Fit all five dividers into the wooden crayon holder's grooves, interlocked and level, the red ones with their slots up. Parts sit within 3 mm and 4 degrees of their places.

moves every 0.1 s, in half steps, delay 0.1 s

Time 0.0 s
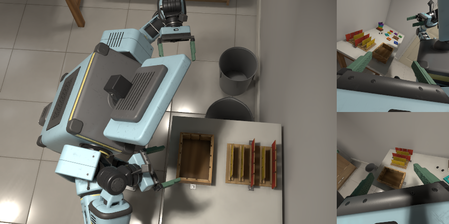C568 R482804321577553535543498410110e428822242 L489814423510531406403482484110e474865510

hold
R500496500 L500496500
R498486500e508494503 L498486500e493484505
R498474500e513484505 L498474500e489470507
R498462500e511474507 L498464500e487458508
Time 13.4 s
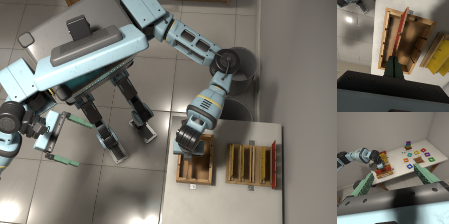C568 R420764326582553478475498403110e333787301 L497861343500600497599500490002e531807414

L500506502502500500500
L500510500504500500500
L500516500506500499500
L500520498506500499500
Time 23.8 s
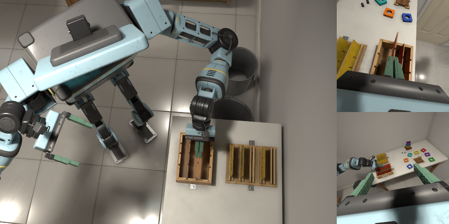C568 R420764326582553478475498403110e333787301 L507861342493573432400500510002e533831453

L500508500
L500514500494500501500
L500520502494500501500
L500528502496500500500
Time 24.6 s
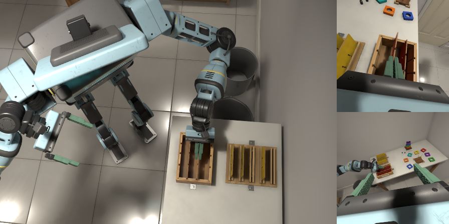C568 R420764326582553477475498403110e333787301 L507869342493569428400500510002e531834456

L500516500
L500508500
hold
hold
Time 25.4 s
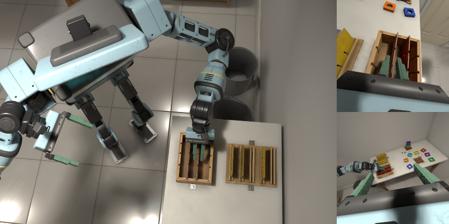C568 R420764326582553478475498403110e333787301 L507873342493569428400500510024e530835456

L500496500
L500472500
L506448499
L534440496502500500500
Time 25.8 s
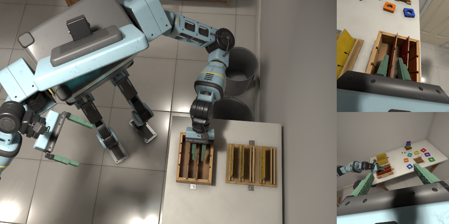C568 R420764326582553478475498403110e333787301 L506871342493569428400500510024e531835456

L564450494506500499500
L588470491506500499500
L598490490506500501500
L603498490506500501500
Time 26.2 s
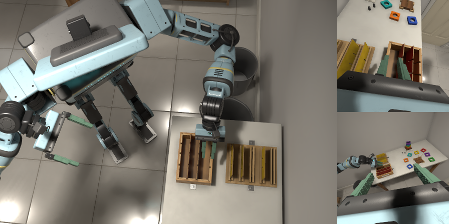C568 R420764326582553477475498403110e333787301 L519861341493572430401500510024e535827455

L603500490506500499500
L600502490506500499500
L592504491506500499500
L568512494
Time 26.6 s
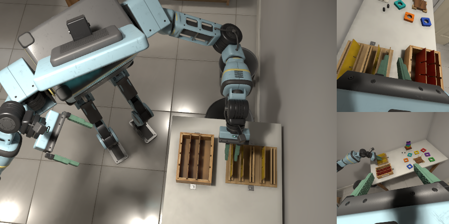C568 R420764326582553477475498403110e333787301 L540861339492575434401499511024e537823452

L538520495
L516516498
hold
hold
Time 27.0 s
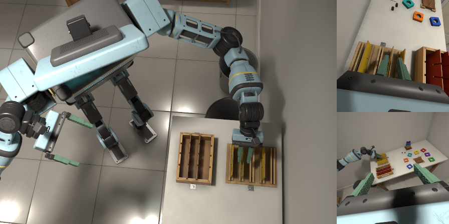C568 R420764326582553477475498403110e333787301 L550864337492576435401499511024e537823449

L500520500502498500500
L502538500
L502540500
L502530500
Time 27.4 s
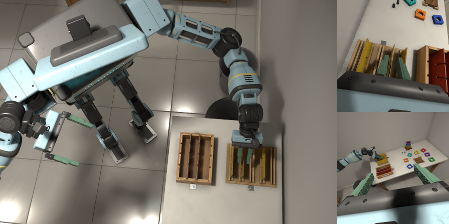C568 R420764326582553477475498403110e333787301 L550867338493576436401499510024e536825448

L500518500
hold
hold
L500500500500500500476
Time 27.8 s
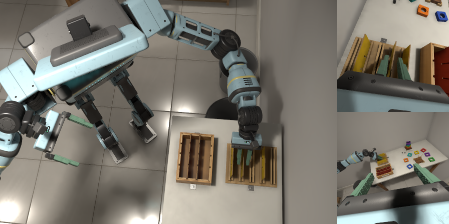C568 R420764326582553478475498403110e333787301 L550872337493576436401499510024e535826448

hold
hold
hold
hold
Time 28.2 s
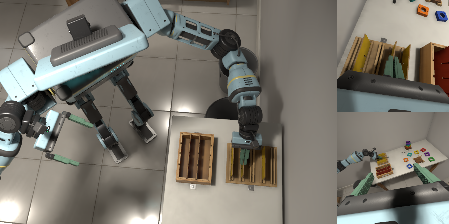C568 R420764326582553478475498403110e333787301 L551872337493576436401499510003e535826448

hold
L500470500
L500438500e515470504
L498412500
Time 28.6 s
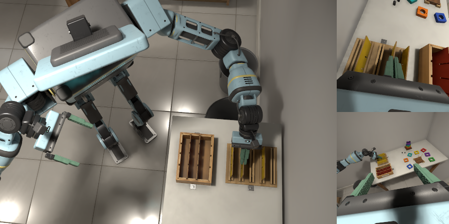C568 R420764326582553478475498403110e333787301 L551868337493576435400499510002e536825448

L494406503500504500500
L483426508502516500500
L467458514502530500500
L460482515500536500500
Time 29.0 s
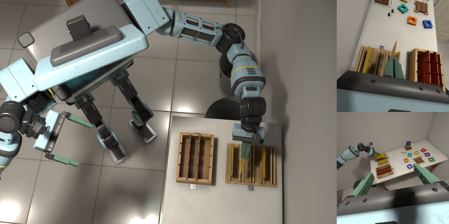C568 R420764326582553478475498403110e333787301 L548851339488577437402499518002e539818449

L460494517502538500500
L460500517502536500500
L462500517502536500500
L460502517502536500500
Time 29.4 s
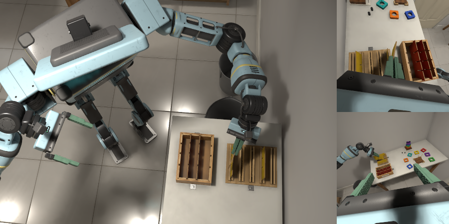C568 R420764326582553478475498403110e333787301 L539850342471577443410499544002e539817449

L460500517502536500500
L460500517502538500500
L460500515502538500500
L460502515500536498500
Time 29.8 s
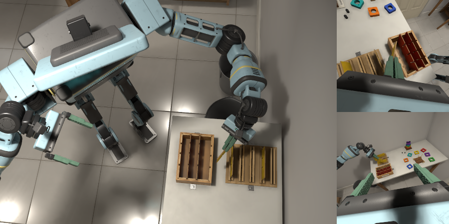C568 R420764326582553477475498403110e333787301 L530850346457578454426499568002e539817447

L460502517500536498500
L458500517502536498500
L460500517502536498500
L460500517502536500500
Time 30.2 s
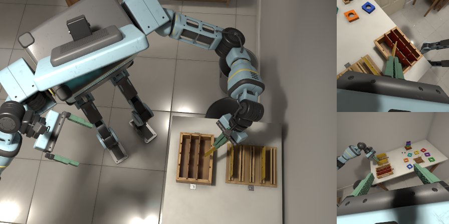C568 R420764326582553477475498403110e333787301 L521850350448579468447500585002e538818444

L460502517502538500500
L460500517500538498500
L460500517500536498500
L460500517500536498500
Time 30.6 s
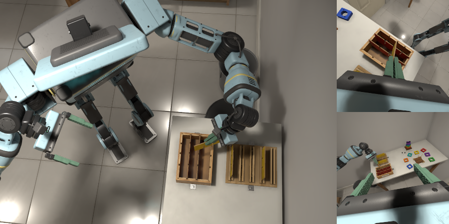C568 R420764326582553478475498403110e333787301 L513850354441579484473500596002e537818439

L460500517502536498500
L460502517502536500500
L463504514500534500500
L473512511500524500500
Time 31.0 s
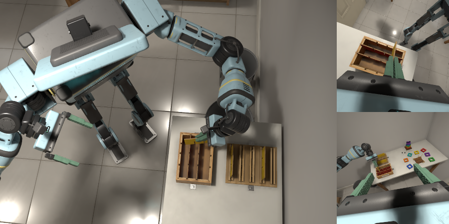C568 R420764326582553477475498403110e333787301 L504850357440580500500500600002e536818434

L485516508500514500500
L492512503500506500500
hold
hold
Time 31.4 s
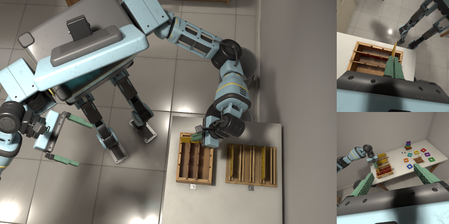C568 R420764326582553478475498403110e333787301 L501852359440580506509500600002e535820432

hold
L500508500
L498516502502502500500
L498522502
L500522500
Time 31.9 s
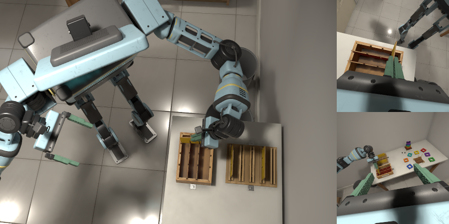C568 R420764326582553478475498403110e333787301 L501855359440580507510499599002e535820432

L502524500
L500520500
L496512500
L494506501
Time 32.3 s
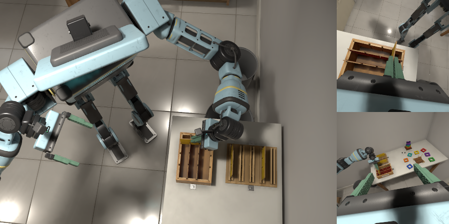C568 R420764326582553477475498403110e333787301 L501859359440580507510499599002e534822432

L498506500500500502500
L502508500500500504500
L504514500501500508500
L504518500499500508500
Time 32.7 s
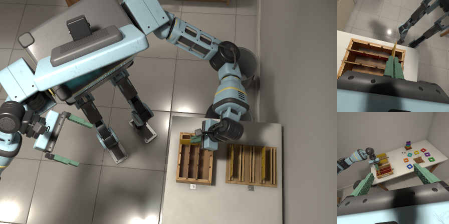C568 R420764326582553477475498403110e333787301 L500861359439579507510499599002e533823432

L504526500499500506500
L504534500500500504500
L502538500
L502534500
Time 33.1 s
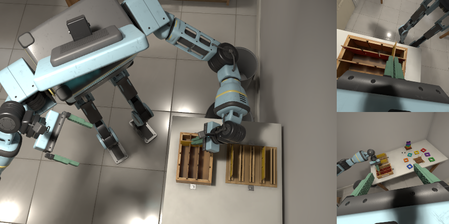C568 R420764326582553477475498403110e333787301 L501867359435576507510499599002e532826432

L500526500
L500518500
hold
hold
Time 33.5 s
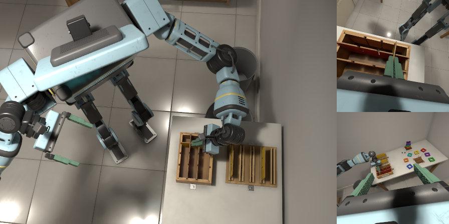C568 R420764326582553477475498403110e333787301 L501872359435576507510499599002e531828432

L500502500500500500522
hold
hold
hold
